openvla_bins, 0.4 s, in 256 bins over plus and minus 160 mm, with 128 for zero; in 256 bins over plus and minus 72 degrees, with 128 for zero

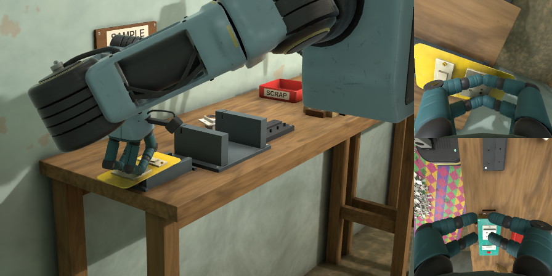R 264 -177 1501, 0 95 31, -79 -19 59, 14, tips 19 -15 109, 19 15 109, -19 15 109, -19 -15 110. L -137 67 1125, -6 92 39, -31 35 -88, 0, tips 19 6 109, 19 -6 109, -19 -5 108, -19 5 108. Base. Camera 434, 0 -95 -31

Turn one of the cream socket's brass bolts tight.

128 128 128 128 128 128 31 128 128 128 128 128 128 128 128 128 128 128 128 128 128 128 128 128 128 0 128 128 128 128 128 128 128 128 129 128 128 129 128 128 128
